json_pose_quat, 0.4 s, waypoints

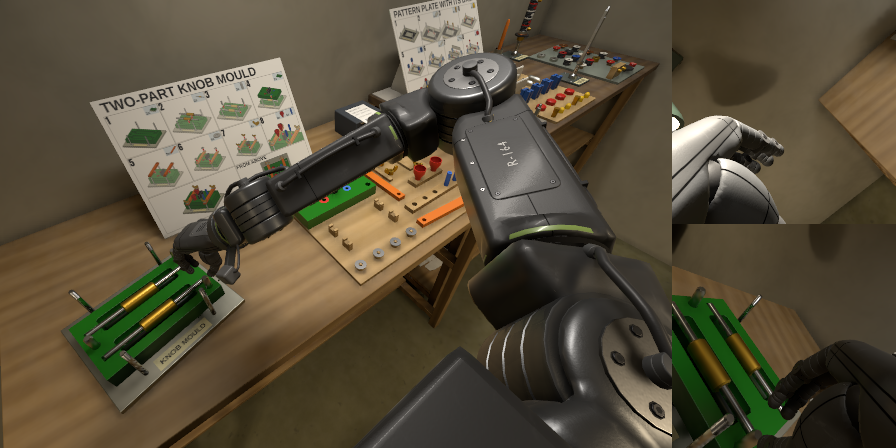R 505 -68 104, 15 11 -98, 78 60 19, 20, tips 12 23 104, 20 55 105, 5 56 105, -9 34 55, -18 33 49. L 476 343 345, 0 0 -100, -100 0 0, 81, tips 13 10 103, 18 -89 104, 3 -90 105, -11 -90 102, -24 -88 86. Base. Head -38 46. Camera 116 -50 538, 55 -43 -72, -62 -78 0
{"right": {"position": [0.505, -0.068, 0.104], "rotation": [0.044, 0.441, 0.892, 0.086], "gripper": 0.020, "thumb": [0.012, 0.023, 0.104], "index": [0.020, 0.055, 0.105], "middle": [0.005, 0.056, 0.105], "ring": [-0.009, 0.034, 0.055], "little": [-0.018, 0.033, 0.049]}, "left": {"position": [0.476, 0.343, 0.345], "rotation": [0.001, 0.707, -0.707, 0.000], "gripper": 0.081, "thumb": [0.013, 0.010, 0.103], "index": [0.018, -0.089, 0.104], "middle": [0.003, -0.090, 0.105], "ring": [-0.011, -0.090, 0.102], "little": [-0.024, -0.088, 0.086]}, "base": [0.000, 0.000, 0.000], "head": [-0.669, 0.797]}

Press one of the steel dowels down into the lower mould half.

{"right": {"position": [0.505, -0.069, 0.088], "rotation": [0.036, 0.259, 0.957, 0.128], "middle": [0.005, 0.055, 0.105]}}
